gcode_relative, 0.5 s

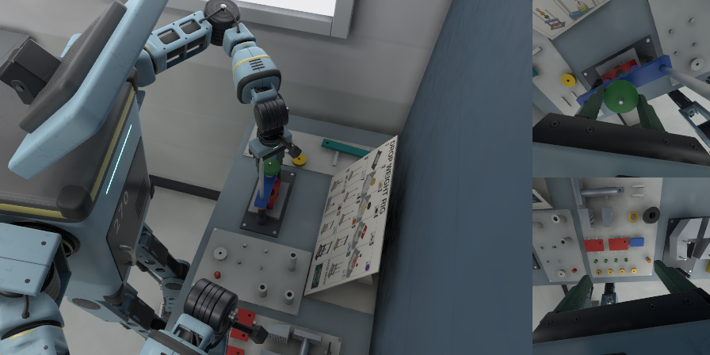R 320 -260 254, 0 0 -100, 0 -100 0, 110. L 377 254 179, 0 0 -100, -77 -64 0, 55. Base. Camera 432 -503 1182, -5 58 -81, 100 9 1

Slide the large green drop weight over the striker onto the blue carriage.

T2 G91 G1 X0.1 Y0.5 Z-12.4 A0.0 B0.0 C0.0 S44.4
